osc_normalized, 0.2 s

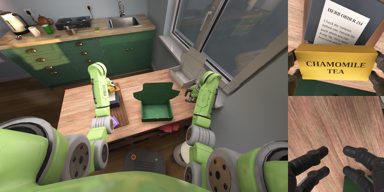R 549 -299 898, 18 7 -98, -98 1 -18, 22, tips 19 -19 147, 18 19 147, -18 19 147, -18 -19 147. L 554 346 914, 20 16 -97, -64 77 0, 109, tips 18 63 148, 18 -62 148, -18 -63 148, -18 62 148. Base. Camera 105 7 1521, 57 5 -82, 9 -100 0

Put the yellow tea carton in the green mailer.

[-0.002, -0.002, 0.000, 0.000, 0.000, 0.000, 0.66, 0.000, 0.000, 0.000, 0.000, 0.000, 0.000, 0.000, 0.000, 0.000, 0.000, 0.000, 0.000, -0.208, -0.191, -0.011, 0.003, -0.003, -0.079, -0.50, 0.000, 0.000, 0.000, 0.000, 0.000, 0.000, 0.000, 0.000, 0.000, 0.000, 0.000, 0.000, 0.000, 0.000, 0.000]
